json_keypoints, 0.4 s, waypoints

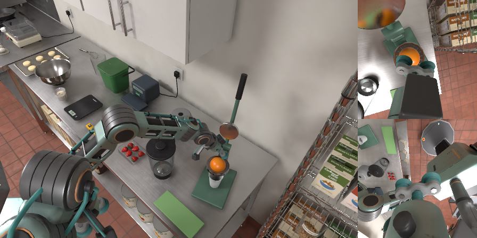R 321 -4 705, -4 16 -99, -51 -85 -12, 40. L 683 448 302, 55 16 -82, 34 -94 4, 40. Camera 485 -211 1181, 1 70 -71, 100 -2 0
{"right": {"points": [326.0, -24.0, 823.2, 336.0, 21.2, 708.5, 305.5, -30.0, 701.4]}, "left": {"points": [617.0, 429.3, 401.2, 692.7, 420.2, 303.7, 672.5, 476.7, 301.3]}}

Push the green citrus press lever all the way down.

{"right": {"points": [327.7, -23.5, 822.9, 337.6, 21.7, 708.2, 307.1, -29.5, 701.1]}, "left": {"points": [616.5, 463.7, 444.5, 726.6, 464.4, 388.2, 706.3, 520.5, 381.2]}}
